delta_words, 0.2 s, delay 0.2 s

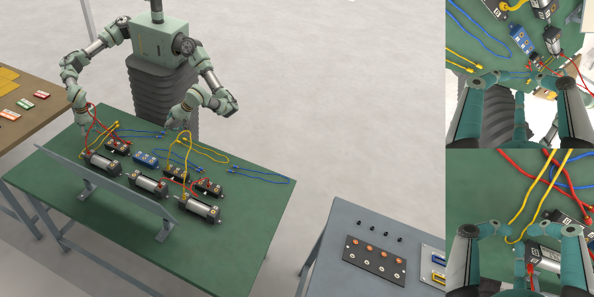R -643 1144 1202, 0 100 0, 87 0 -49, 28, tips 0 -22 133, 19 11 132, -19 11 132. L -197 993 1112, -54 84 7, -53 -27 -80, 40, tips 0 28 147, 24 -14 147, -25 -14 146. Base. Camera 1234, 4 71 70, 100 -6 0

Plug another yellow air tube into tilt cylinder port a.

R right 1 down 4 tipaway 0t500499500i501501500m500500500 L right 0 close 1t500500500i500500500m500500500 B500500500
